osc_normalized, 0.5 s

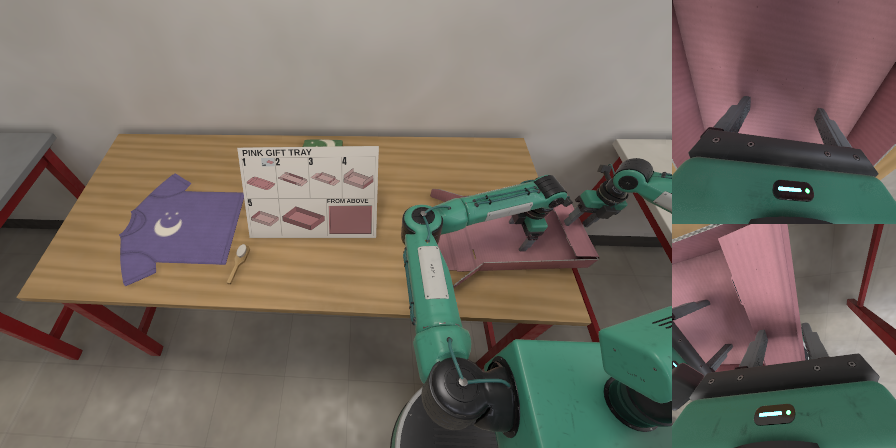R 605 -240 870, -1 16 -99, 5 -99 -16, 52. L 593 -79 815, 0 0 -100, -100 -6 0, 95. Base. Camera -63 437 1777, 58 6 -81, 5 -100 -4

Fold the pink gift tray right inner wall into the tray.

[0.000, 0.002, -0.084, -0.127, -0.012, -0.004, 0.06, 0.000, 0.000, 0.000, 0.000, 0.000, 0.000, -0.74, 0.000, 0.000, 0.000]
